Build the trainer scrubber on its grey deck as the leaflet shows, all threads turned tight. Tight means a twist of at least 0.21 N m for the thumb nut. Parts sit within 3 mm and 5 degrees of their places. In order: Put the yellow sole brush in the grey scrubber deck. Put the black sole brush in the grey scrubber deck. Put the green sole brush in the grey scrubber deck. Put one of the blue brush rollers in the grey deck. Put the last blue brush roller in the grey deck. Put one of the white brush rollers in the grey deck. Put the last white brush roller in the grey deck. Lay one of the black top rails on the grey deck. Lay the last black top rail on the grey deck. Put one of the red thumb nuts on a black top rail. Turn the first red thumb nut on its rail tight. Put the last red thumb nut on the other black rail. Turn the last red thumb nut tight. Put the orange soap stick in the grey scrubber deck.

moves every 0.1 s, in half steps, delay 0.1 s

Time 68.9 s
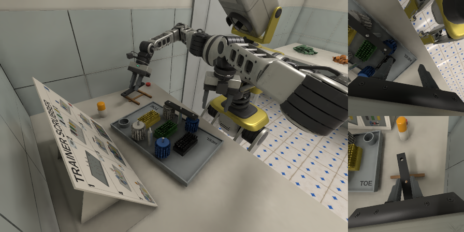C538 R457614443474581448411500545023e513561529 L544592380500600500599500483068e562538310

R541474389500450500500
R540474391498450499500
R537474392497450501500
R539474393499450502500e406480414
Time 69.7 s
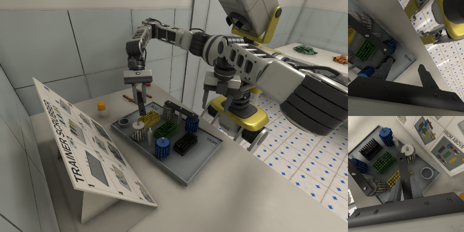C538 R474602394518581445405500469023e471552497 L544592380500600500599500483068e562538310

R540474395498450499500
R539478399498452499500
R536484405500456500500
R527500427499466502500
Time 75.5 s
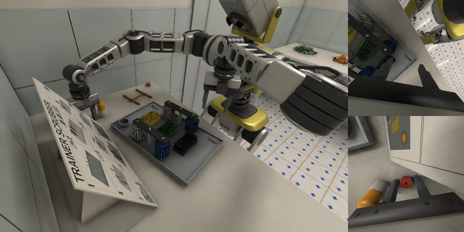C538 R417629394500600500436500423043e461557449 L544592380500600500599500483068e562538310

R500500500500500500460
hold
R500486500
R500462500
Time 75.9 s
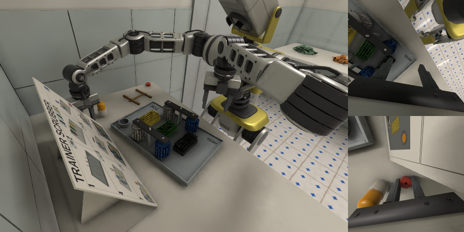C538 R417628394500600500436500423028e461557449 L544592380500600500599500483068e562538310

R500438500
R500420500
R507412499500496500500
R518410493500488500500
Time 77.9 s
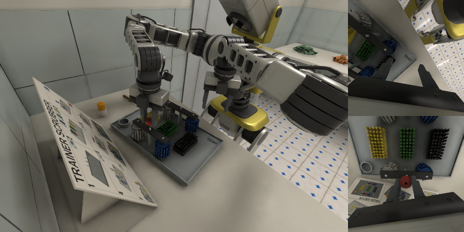C538 R487599361500600500591501458028e467540431 L544592380500600500599500483068e562537310

hold
hold
hold
R498504499
R498508499
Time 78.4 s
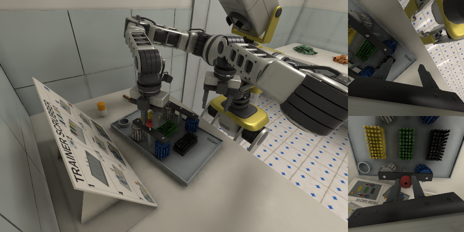C538 R487599361501600500591499458028e467541431 L544592380500600500599500483068e562537310

R498510499
R498512499
R500512500
R500512500
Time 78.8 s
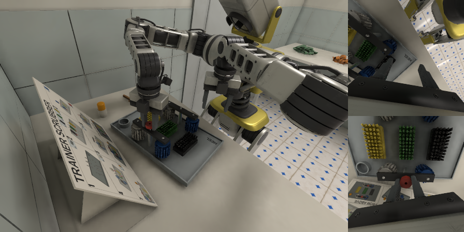C538 R487602361501600500591499458028e467542430 L544592380500600500599500483068e562537310

R500508500
hold
hold
R500502500499548502500
R500502500499598502500
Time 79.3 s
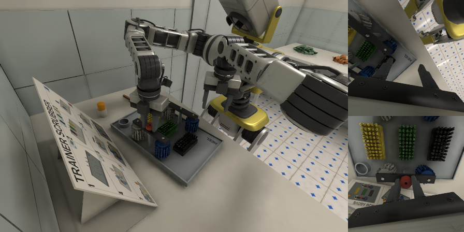C538 R487603361501600500591500458028e467543430 L544592380500600500599500483068e562537310

R500502500500614500500e504484502
R500502500500614500500
R500502500500614500500
R500502500500616500500
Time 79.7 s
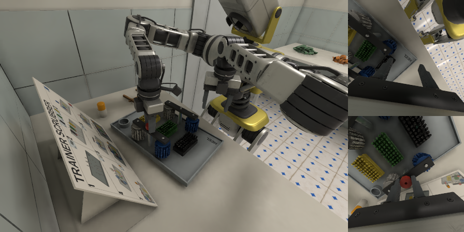C538 R487603361500600500533500406028e467540430 L544592380500600500599500483068e562538310

R500502500500616500500
R500502500500614500500e505484498
R500502500500614500500
R500502500500616500500
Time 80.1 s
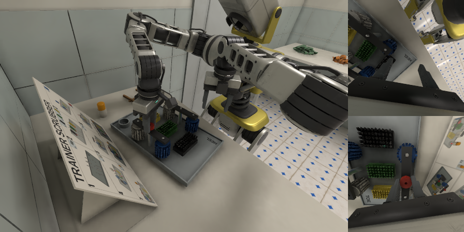C538 R487603361500600500449500414028e468538430 L544592380500600500599500483068e562538310

R500502500500616500500
R500502500500614500500e508480497
R498502499500614500500
R498502499500616500500
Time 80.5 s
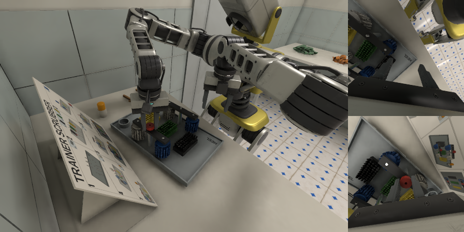C538 R487603361500600500401500484028e469534430 L544592380500600500599500483068e562538310

R498502499500616500500
R498502499500614500500
R498502499500614500500e512474497
R498502499500616500500
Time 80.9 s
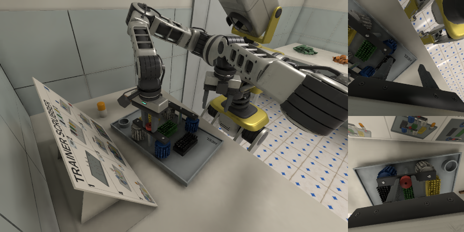C538 R487603361500600500425500566028e471530429 L544592380500600500599500483068e562538310

R498502499500616500500
R498502499499616502500
R498502499499614502500
R498502499500614500500
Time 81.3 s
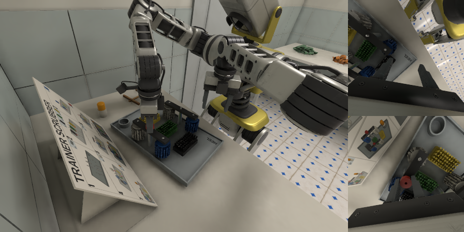C538 R487603361500600500503500600028e474525428 L544592380500600500599500483068e562538310

R498502499500616500500
R498502499499608502500
R498502499500566500500
R498502499500522500500
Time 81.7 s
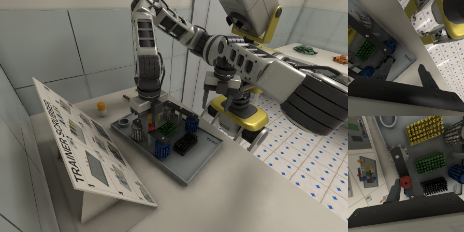C538 R487603361500600500578500563028e478520427 L544592380500600500599500483068e562538310

hold
hold
R498502499500452500510e495506502
R498502499500402500500
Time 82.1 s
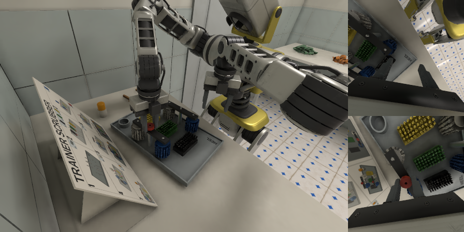C538 R487603361500600500584500555028e478519427 L544592380500600500599500483068e562537310

R500500500500386500500
R500498500499386502500
R502500501500386500500
R502500501500386500500
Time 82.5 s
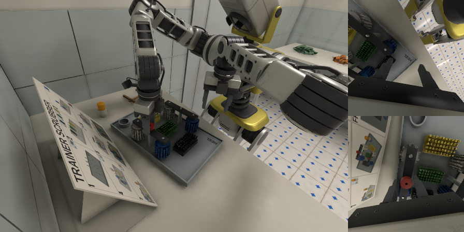C538 R486603361500600500519500598038e475524428 L544592380500600500599500483068e562537310

R498500499500388500500
R500500500500388500500
R500500500500386500500e491516505
R500500500500386500500
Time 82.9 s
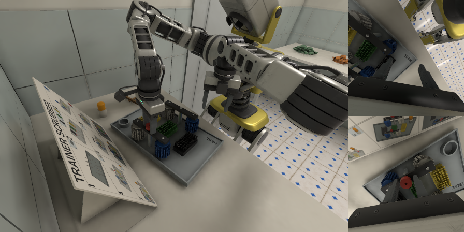C538 R487603361500600500438500578038e471530429 L544592380500600500599500483068e562537310

R500500500500386500500
R500500500500386500500
R500500500500388500500
R500500500500388500500e495514502
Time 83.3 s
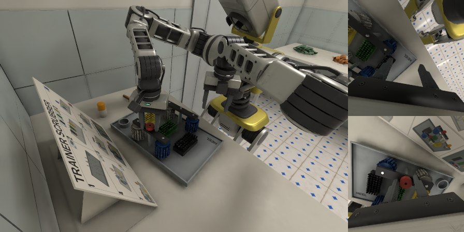C538 R487603361500600500400500502038e470534430 L544592380500600500599500483068e562538310

R500500500500386500500
R500500500500386500500
R500500500501386498500
R500500500500386500500e496512498
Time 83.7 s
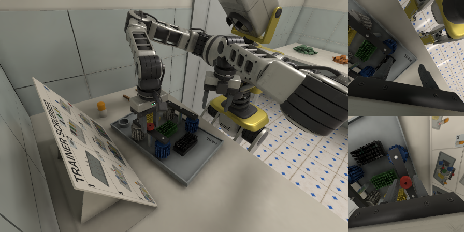C538 R487603361500600500433500426038e468537430 L544592380500600500599500483068e562538310

R500500500500386500500
R500500500500386500500
R500502500500388500500
R500500500500388500500e498510499
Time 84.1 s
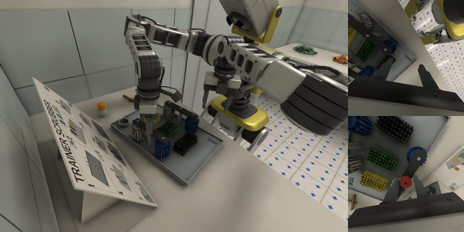C538 R487603361500600500514500401038e467541430 L544592380500600500599500483068e562537310

R500500500500386500500
R500500500500386500500
R500500500500386500500
R500500500500394500500e500502500
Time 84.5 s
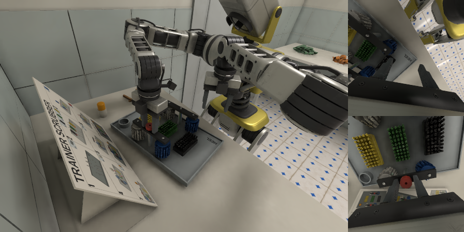C538 R487603361500600500585500447038e467543430 L544592380500600500599500483068e562537310

R500500500500436500500
R500500500500478500500
hold
hold
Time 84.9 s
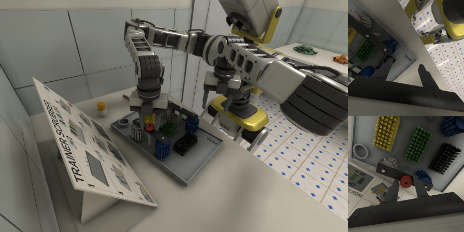C538 R487603361500600500600500495038e466544431 L544592380500600500599500483068e562538310

R500500500500530500462
R500500500500562500500
R500500500502588501500
R500500500500608500500
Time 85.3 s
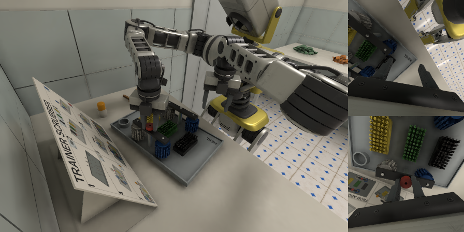C538 R487603361500600500596500472028e467544431 L544592380500600500599500483068e562538310

R500500500500616500500
R500500500500618500500e503486497
R500500500500618500500
R500500500500618500500
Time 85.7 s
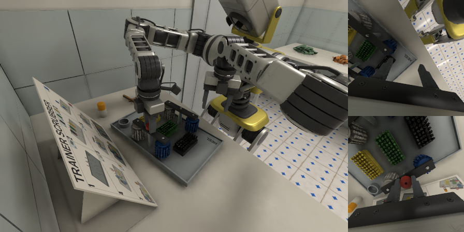C538 R487603361500600500542500409028e467541430 L544592380500600500599500483068e562537310

R500500500500616500500e505484498
R500500500500616500500
R500500500500618500500
R500500500500618500500
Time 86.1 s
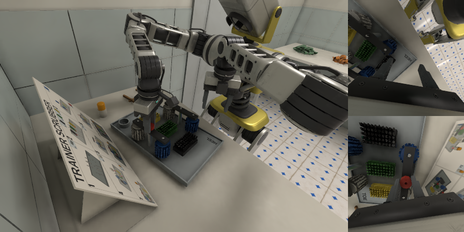C538 R487603361500600500456500410028e468538430 L544592380500600500599500483068e562538310

R500500500500618500500e508480497
R500500500500618500500
R500500500500618500500
R498500499500618500500
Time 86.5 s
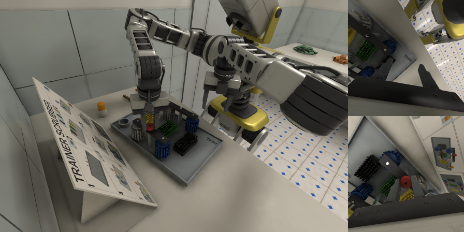C538 R487603361500600500402500479028e469535430 L544592380500600500599500483068e562538310

R498500499500616500500e509480495
R498500499500616500500
R498500499500618500500
R498500499500618500500
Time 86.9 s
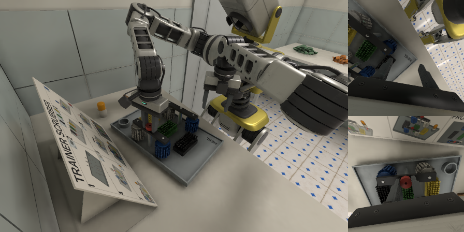C538 R487603361500600500422500563028e471531429 L544592380500600500599500483068e562537310

R498500499500618500500e515474495
R498500499500618500500
R498500499500618500500
R498500499500618500500
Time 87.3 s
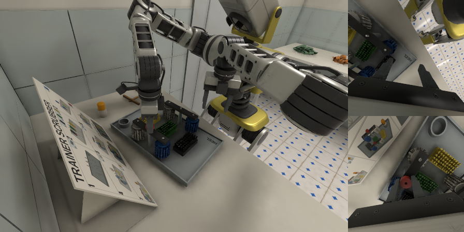C538 R487604361500600500501500600028e474526428 L544592380500600500599500483068e562538310

R498500499500616500500
R498500499500608500500
R498500499500568500500
R498500499500524500500
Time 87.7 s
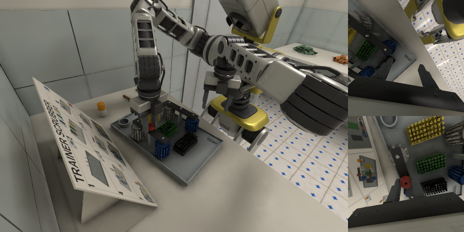C538 R487604361500600500577500564028e477521427 L544592380500600500599500483068e562538310

hold
hold
R498500499500452500510
R498500499500402500500
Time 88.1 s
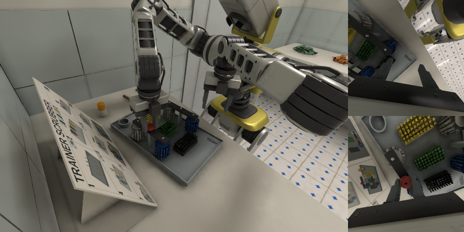C538 R487604361500600500583500555028e478520427 L544592380500600500599500483068e562538310

R500502500500386500500e485520505
R502500501500386500500
R502500501500386500500
R499502502500386500500
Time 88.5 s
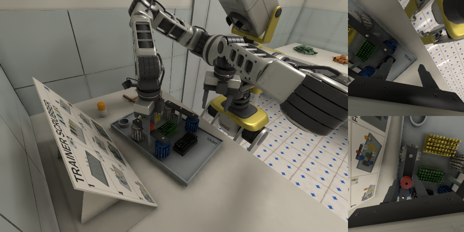C538 R487603361500600500519500598038e474524428 L544592380500600500599500483068e562537310

R500500500500386500500
R500500500500386500500
R500500500500388500500
R500500500500388500500e492516503
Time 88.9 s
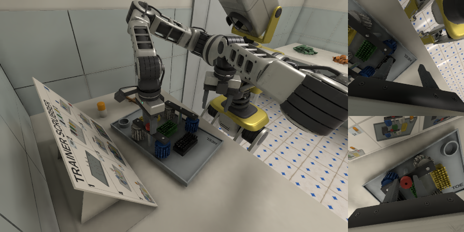C538 R487604361500600500437500578038e471530429 L544592380500600500599500483068e562537310

R500500500498386499500
R500500500498386499500
R500500500500386500500
R500500500500386500500e496514500
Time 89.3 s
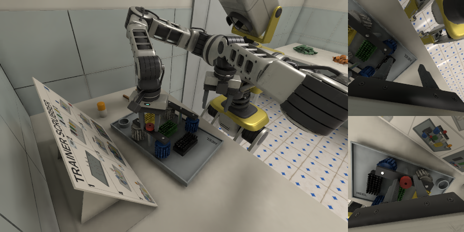C538 R487604361500600500400500502038e469534430 L544592380500600500599500483068e562537310

R500500500500386500500
R500500500500386500500
R500500500500386500500
R500500500500388500500e497510501
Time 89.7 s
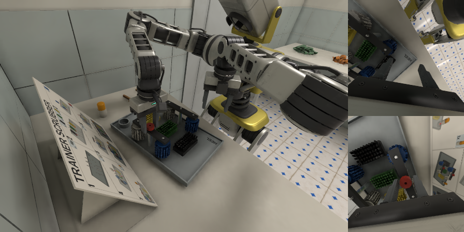C538 R487603361500600500434500425038e468538430 L544592380500600500599500483068e562538310

R500500500500388500500
R500500500500386500500
R500500500500386500500
R500500500500386500500e498508499
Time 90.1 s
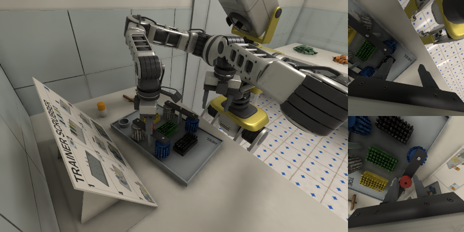C538 R486603361500600500514500401038e467541430 L544592380500600500599500483068e562538310

R500500500500386500500
R500500500500386500500
R500500500500386500500
R500500500500394500500
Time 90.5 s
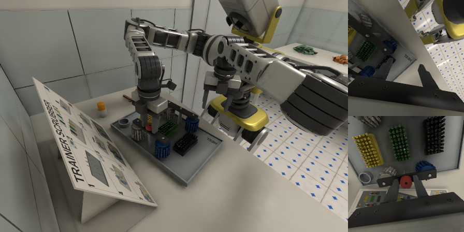C538 R487603361500600500585500447038e467543430 L544592380500600500599500483068e562538310

R500502500500436500500
R500500500500478500500
hold
hold
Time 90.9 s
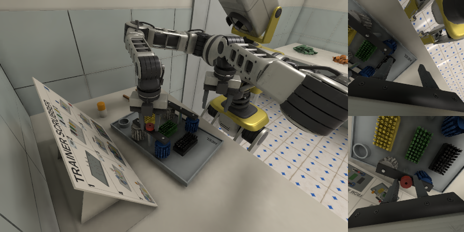C538 R487604361500600500600500495038e466545430 L544592380500600500599500483068e562538310

R500500500500530500462e502488501
R500500500500562500500
R500500500500588500500
R500500500500608500500
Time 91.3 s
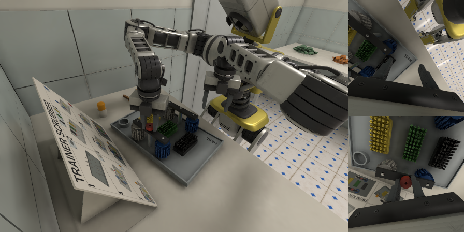C538 R487604361500600500596500473028e467544430 L544592380500600500599500483068e562537310

R500500500500616500500
R500500500500618500500
R500500500500618500500e504482500
R500500500500618500500
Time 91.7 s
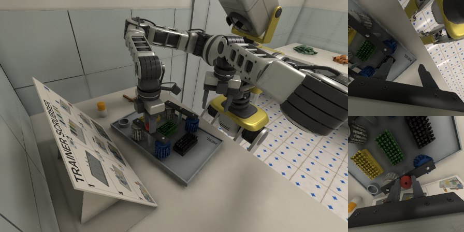C538 R487604361500600500543500410028e467542430 L544592380500600500599500483068e562538310

R500500500500618500500
R500500500500616500500
R500500500500616500500
R500500500500618500500e505482498
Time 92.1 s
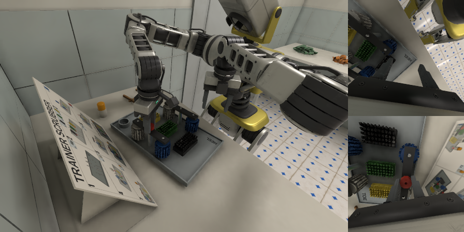C538 R487604361500600500456500410028e468539430 L544592380500600500599500483068e562538310

R500500500500618500500
R500500500500618500500
R500500500500618500500e508482497
R498500499500618500500
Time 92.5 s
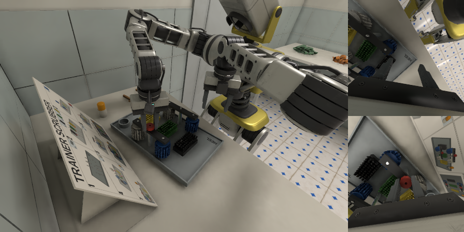C538 R487604361500600500402500478028e469535430 L544592380500600500599500483068e562537310

R498500499500618500500
R498500499500616500500
R498500499500616500500e510476496
R498500499500618500500
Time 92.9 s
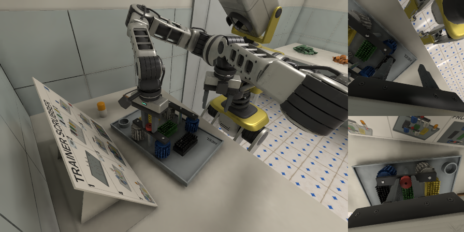C538 R487604361500600500422500562028e471532429 L544592380500600500599500483068e562538310

R498500499500618500500
R498500499500618500500
R498502499500618500500e518472494
R498502499500618500500
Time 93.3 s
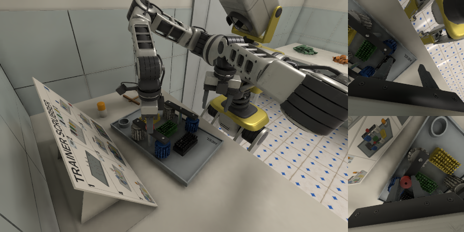C538 R487604361500600500500500600028e473527429 L544592380500600500599500483068e562537310

R498502499500618500500
R498502499502608501500
R498502499502566501500
R498500499500524500500
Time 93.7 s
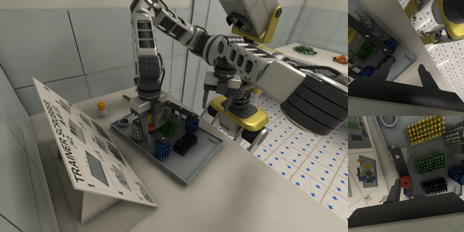C538 R487604361500600500577500564028e477521427 L544592380500600500599500483068e562537310

hold
hold
R498500499500450500510
R498500499500402500500
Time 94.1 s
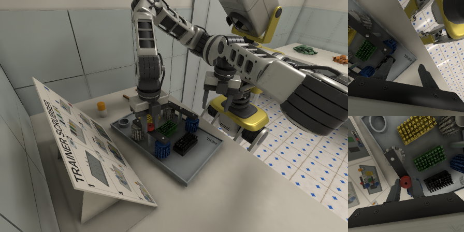C538 R487604361500600500583500555028e478520427 L544592380500600500599500483068e562537310

R500502500500386500500
R502500501500386500500
R502500501500386500500
R500500500500386500500
